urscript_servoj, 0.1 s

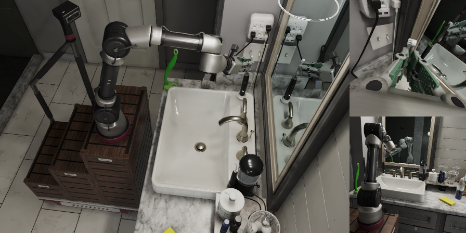R joints -9 10 92 56 31 -66, 911 90 1244, 69 55 -47, 61 -79 -1, 8. Camera 729 -978 2226, -9 60 -80, 99 13 -1
servoj([-0.1548, 0.1810, 1.6090, 0.9791, 0.5492, -1.1487])
rq_move(236)

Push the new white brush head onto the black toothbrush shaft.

servoj([-0.1789, 0.1872, 1.6355, 1.0113, 0.5148, -1.1786])
rq_move(255)
